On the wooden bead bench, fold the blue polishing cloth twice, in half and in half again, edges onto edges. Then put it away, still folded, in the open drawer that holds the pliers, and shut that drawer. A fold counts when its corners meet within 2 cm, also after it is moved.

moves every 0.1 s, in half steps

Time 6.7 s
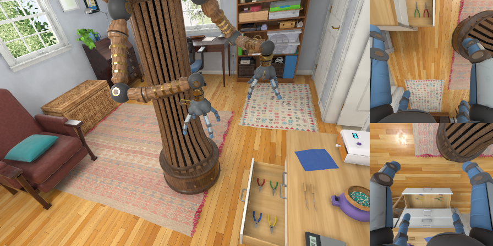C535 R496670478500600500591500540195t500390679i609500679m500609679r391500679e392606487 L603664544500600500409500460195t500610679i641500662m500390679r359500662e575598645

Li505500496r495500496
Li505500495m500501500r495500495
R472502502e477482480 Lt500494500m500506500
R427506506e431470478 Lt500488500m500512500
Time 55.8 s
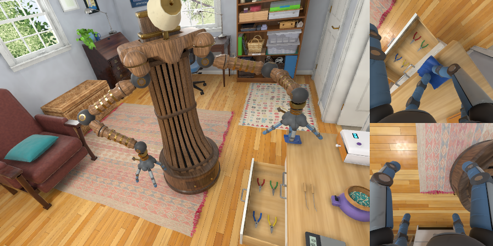C535 R390778487500600500591500540195t500390679i609500679m500609679r391500679e306655517 L624707473501600500536500593012t500516679i646500658m500485679r354500658e622642577

hold
Lt500502501
L497508503499500502500
L497504503t500505501m501494502
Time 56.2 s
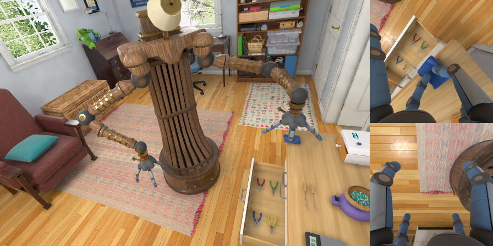C535 R390778487500600500591500540195t500390679i609500679m500609679r391500679e306655517 L624707473501600500539500592012t500516679i646500658m500485679r354500658e622642577

L497486503495494503500t500511500m501487501
L499466504490488505500t500518500m501480500
L496460505488484505500t500511499m500487499
L494468506487482502500t500503500m499496500
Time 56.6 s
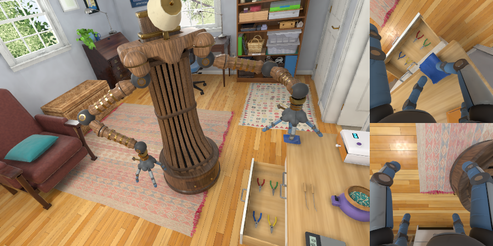C535 R390778487500600500591500540195t500390679i609500679m500609679r391500679e306655517 L623701473498600494531507595043t500532679i646500658m501469679r354500658e623642581

L492484504483478501500t500497500m499502500
L492494504481472500500e500520542
L490500505480470498500
L489500507480470498500
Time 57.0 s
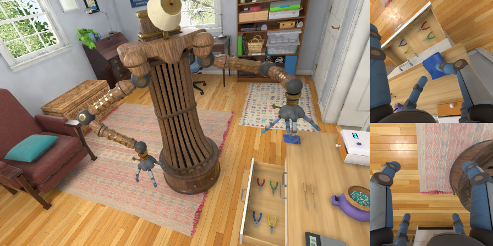C535 R390778487500600500591500540195t500390679i609500679m500609679r391500679e306655517 L622699473501598480512520597039t500529679i646500658m500471679r354500658e622647591

L489500507479468500500
L487502507479468500500
L487502507480470498500
L488502505480470498500e486536531
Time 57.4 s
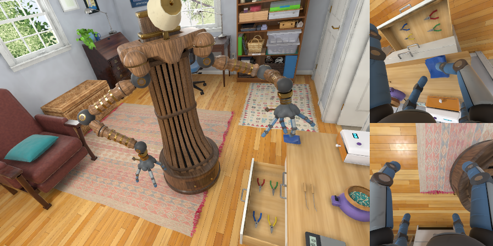C535 R390778487500600500591500540195t500390679i609500679m500609679r391500679e306655517 L620699474509593466488535593038t500529679i646500658m500471679r354500658e619656600

L487502507480470498500e485536529
L488504505480470498500e480542525
L488504505480470498500e476546522
L488506505480470498500e475546519
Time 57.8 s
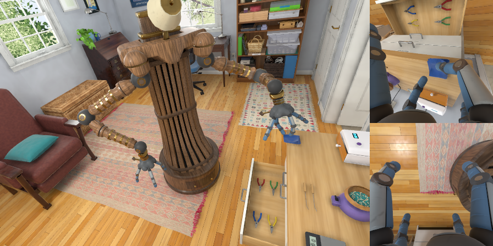C535 R390778487500600500591500540195t500390679i609500679m500609679r391500679e306655517 L618699475520587455468549581038t500529679i646500658m500471679r354500658e615666606

L486508506480472492500
L484508505481474486500
L484510505482474484500
L484512505483472482500
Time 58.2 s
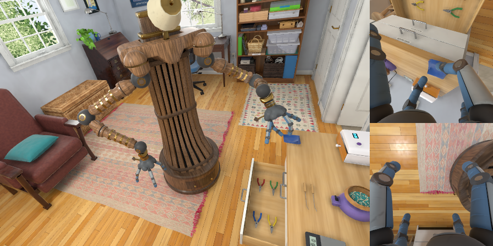C535 R390778487500600500591500540195t500390679i609500679m500609679r391500679e306655517 L616700475537577448457564564038t500529679i646500658m500471679r354500657e608677610

L484514505483472482500
L484516503481472481500
L484516503481472479500e466544487
L484514503483474480500
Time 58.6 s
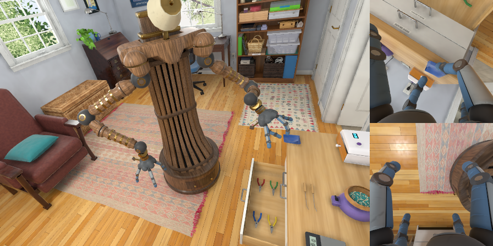C535 R390778487500600500591500540195t500390679i609500679m500609679r391500679e306655517 L613703476558563449455578544038t500529679i646500658m500471679r354500657e599689608

L486514504483474482500
L487516502483472482500
L489520501483472480500
L494524498486472479500
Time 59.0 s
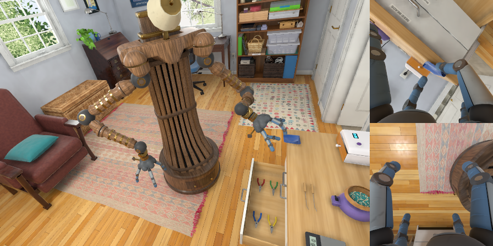C535 R390778487500600500591500540195t500390679i609500679m500609679r391500679e306655517 L611706477576547455459588524038t500529679i646500658m500471679r354500657e591698604

L501524496490474478500e478522457
L508522494491478481500
L515514492495488488500
L521506492
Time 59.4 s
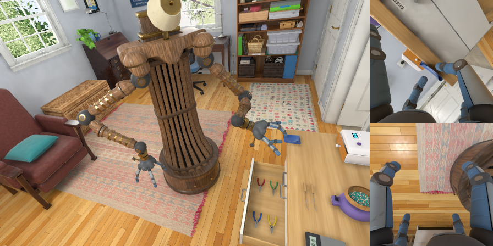C535 R390778487500600500591500540195t500390679i609500679m500609679r391500679e306655517 L614709475588534466468594512038t500529679i646500658m500471679r354500657e586702597

L525502493
L523500495
L514500496
hold
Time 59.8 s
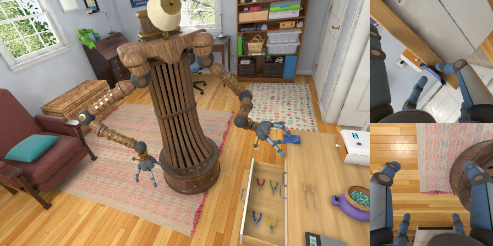C535 R390778487500600500591500540195t500390679i609500679m500609679r391500679e306655517 L618709474588534466469594512038t500529679i646500658m500471679r354500657e587701596

hold
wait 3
L501502503
hold
L499502502
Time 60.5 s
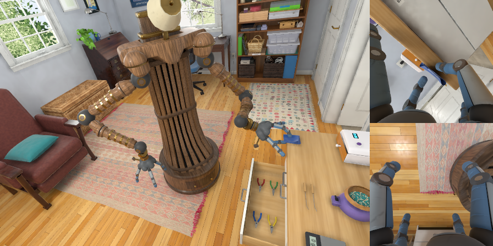C535 R390778487500600500591500540195t500390679i609500679m500609679r391500679e306655517 L618710474588534466469594512038t500529679i646500658m500471679r354500657e588701596

hold
hold
L497500503t500495500m500505500
L497498503
L497498503500498500500t500495500m500505500
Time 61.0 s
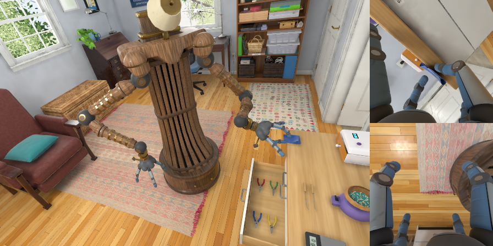C535 R390778487500600500591500540195t500390679i609500679m500609679r391500679e306655517 L618709474588534466469594512030t500524679i646500658m500475679r354500657e587701596

L497498501t500495500m500505500
L497498501t500495500m500505500
L497498503t500495500m500505500
L497498503t500495500m500506500
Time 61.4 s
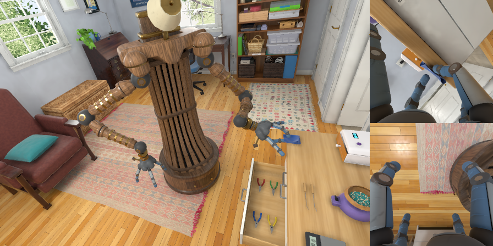C535 R390778487500600500591500540195t500390679i609500679m500609679r391500679e306655517 L617709474588534466468594512019t500518679i646500658m500480679r354500657e587701596

L497498501t500495500m500506500
L497498501499500502500t500494500m500506500
L495498503t500494500m500506500
Lt500494499m500506499
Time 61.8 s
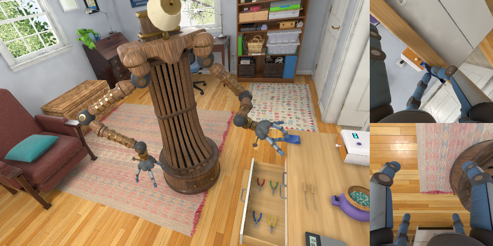C535 R390778487500600500591500540195t500390679i609500679m500609679r391500679e306655517 L617708474588535466468594512005t500511679i646500658m500487680r354500657e587701596

L497496503501500503500t500494499m500507499
L491482503506500514500t500495500m500506500e505494483
L484472503511498526500t500495500m500507501e506492468
L476474497513500533500t500492500m500509500e502494454
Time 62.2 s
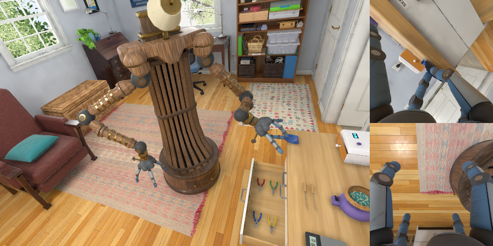C535 R390778487500600500591500540195t500390679i609500679m500609679r391500679e306655517 L614705475582548469455588517000t500509681i646500658m500489683r354500657e587700593

L469482490512500535500t500492498m500510496e499496443
L465488485513500533500t500488492i497500502m500519491r504500503e498492434
L464494482513500533500t500482489i493500506m500527486r507500506e498488432
L465500479513498533500t500481489i492500506m500528485r508500506
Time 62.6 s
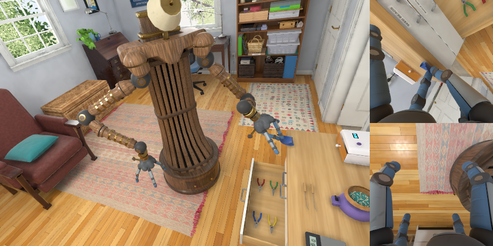C535 R390778487500600500591500540195t500390679i609500679m500609679r391500679e306655517 L606703471566571475434570525000t500510682i641500662m500492683r359500661e587699580

L467508473511500531500i492500506r508500506
L467526458509500524500i492500506r508500506
L467546444507500517500i492500505r508500505
L469558438504500514500i492500505r508500505e485492449
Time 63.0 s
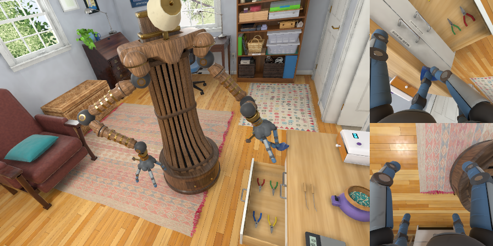C535 R390778487500600500591500540195t500390679i609500679m500609679r391500679e306655517 L599709462554582481423557529000t500509682i633500668m500492683r368500668e584698567

L470562436502500513500i492500505r508500505e486490452
L472562437502502513500i492500505r507500504
L472562435503502511500i491500505r507500504
L472562435503500511500i493500504r507500504
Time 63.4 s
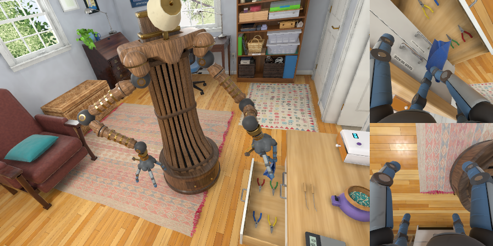C535 R390778487500600500591500540195t500390679i609500679m500609679r391500679e306655517 L591725446544588485417547531000t500509682i621500675m500492683r378500673e579696556

L472562435502500513500i495500502r506500503
L472562437502502513500i496500501r506500503
L474556442502502513500i497500501e485476449
L486534464
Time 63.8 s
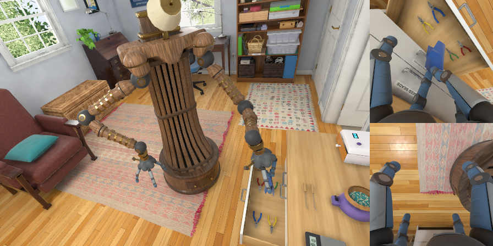C535 R390778487500600500591500540195t500390679i609500679m500609679r391500679e306655517 L584737432535593488413537533000t500509682i616500677m500492683r384500677e574692543

L497512489
hold
hold
hold
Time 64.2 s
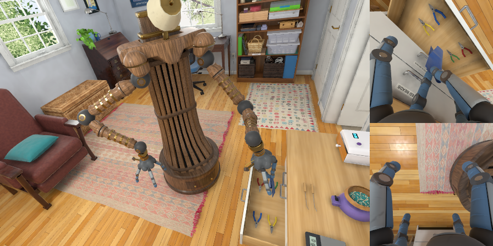C535 R390778487500600500591500540195t500390679i609500679m500609679r391500679e306655517 L584738432535593487413537533000t500509682i616500677m500492683r384500677e574692543

L501500503500500500500
hold
hold
hold
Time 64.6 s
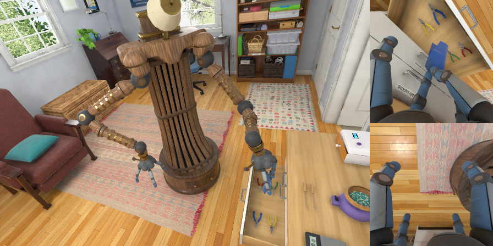C535 R390778487500600500591500540195t500390679i609500679m500609679r391500679e306655517 L584738432535593487413537533000t500509682i616500677m500492683r384500677e574692543

hold
hold
hold
hold
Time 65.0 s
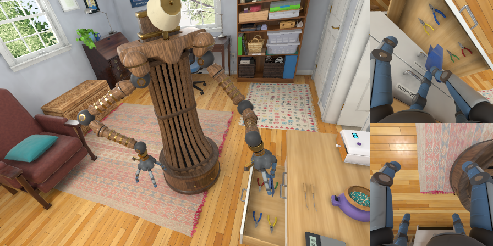C535 R390778487500600500591500540195t500390679i609500679m500609679r391500679e306655517 L584738432535593487413537533000t500509682i616500677m500492683r384500677e574692543

hold
hold
hold
hold
